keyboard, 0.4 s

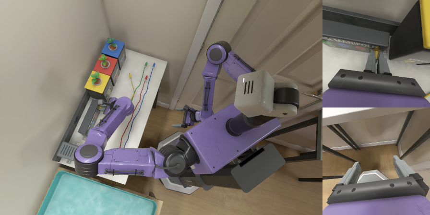R 187 1148 339, -66 74 15, 22 0 98, 94. L -233 1058 357, -64 74 20, 29 0 96, 11. Base. Camera 1967, 8 94 33, 100 -8 0

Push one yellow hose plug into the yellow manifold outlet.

L> d3 r1 s1 x11
